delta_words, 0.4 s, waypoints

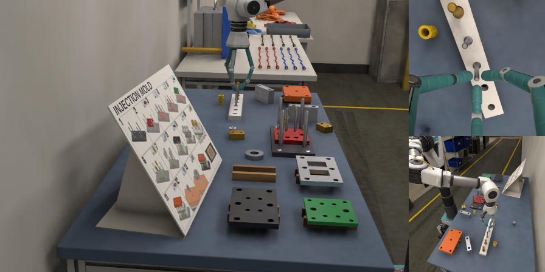R 122 442 1813, 0 100 0, 59 0 -81, 14, tips 0 -13 199, 12 7 200, -12 7 200. Base. Camera 532, 0 33 94, 100 -1 0

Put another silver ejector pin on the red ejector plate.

R right 1 down 10 away 1 tipaway 0 open 1t500500500i500500500m500500500 B500500500
